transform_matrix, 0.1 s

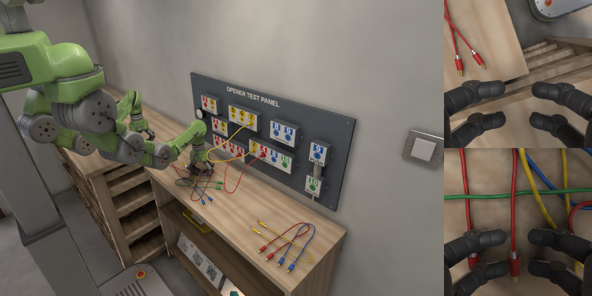R 547 17 6, -1 -1 -100, -60 80 0, 20, tips 19 -18 131, 18 17 130, -18 17 130, -18 -17 130. L 391 292 129, 0 0 -100, -93 36 0, 25, tips 18 20 131, 18 -20 131, -18 -20 131, -18 20 131. Base. Camera -58 -906 805, 54 67 -51, 75 -65 -6
right matrix: -0.799 -0.602 -0.008 0.547 -0.602 0.799 -0.008 0.017 0.011 -0.001 -1.000 0.006; gripper: 0.020; thumb: 0.019 -0.018 0.131; index: 0.018 0.017 0.130; middle: -0.018 0.017 0.130; ring: -0.018 -0.017 0.130
left matrix: -0.360 -0.933 0.000 0.391 -0.933 0.360 0.002 0.292 -0.002 0.001 -1.000 0.129; gripper: 0.025; thumb: 0.018 0.020 0.131; index: 0.018 -0.020 0.131; middle: -0.018 -0.020 0.131; ring: -0.018 0.020 0.131
base: 0.000 0.000 0.000

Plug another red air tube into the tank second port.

right matrix: -0.799 -0.602 -0.004 0.546 -0.602 0.799 -0.006 0.018 0.007 -0.003 -1.000 0.000; gripper: 0.021; thumb: 0.019 -0.019 0.131; index: 0.018 0.018 0.131; middle: -0.018 0.019 0.131; ring: -0.018 -0.019 0.131
left matrix: -0.360 -0.933 0.000 0.391 -0.933 0.360 0.003 0.292 -0.003 0.001 -1.000 0.130; gripper: 0.024
